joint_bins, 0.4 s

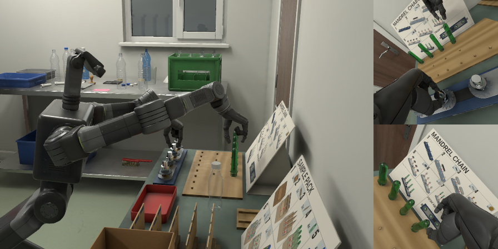R joints 123 18 -103 64 -93 67 -136, 686 -82 1010, 1 0 -100, 100 9 1, 25, tips 15 19 124, 15 75 125, 6 43 74, -10 40 66, -21 39 59. L joints 94 37 -66 126 60 -102 73, 463 100 937, 1 0 -100, -100 9 -1, 7, tips 16 -31 124, 18 -60 126, 7 -45 62, -10 -43 56, -22 -42 51. Torso joints 178. Base. Camera 310 -1473 1475, 13 95 -27, 99 -13 1

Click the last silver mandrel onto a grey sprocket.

128 128 128 127 128 128 127 67 128 128 128 128 128 128 128 128 128 128 128 128 128 128 128 135 128 128 126 134 128 128 31 127 139 131 128 118 131 128 128 128 128 128 128 128 128 128 127 128 128 128
